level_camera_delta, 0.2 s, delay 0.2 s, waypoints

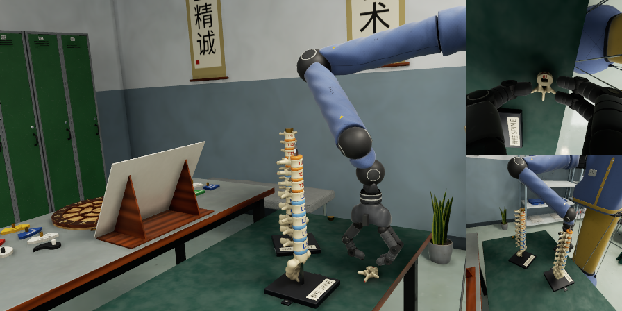R 362 550 1165, 0 100 0, 80 0 -60, 39, tips 0 -32 158, 15 30 160, -15 30 160. Base. Camera 596, -1 18 98, 100 7 0

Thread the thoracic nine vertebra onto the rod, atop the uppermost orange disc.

R501531500500500500501t500500500i500500500m500500500 B500500500
